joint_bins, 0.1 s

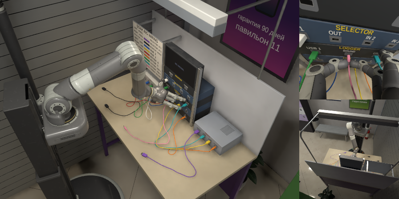R joints 6 58 25 115 33 -60 69, 728 148 161, 84 7 -54, 17 -98 13, 2, tips 0 -14 158, 30 95 177, 0 11 161, -30 94 177. Torso joints 953. Camera 146 -994 1338, 25 68 -69, 94 -35 0

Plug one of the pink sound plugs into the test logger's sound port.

128 128 128 129 128 127 128 0 128 123 130 128 138 122 128 136 131 128 137 123 128
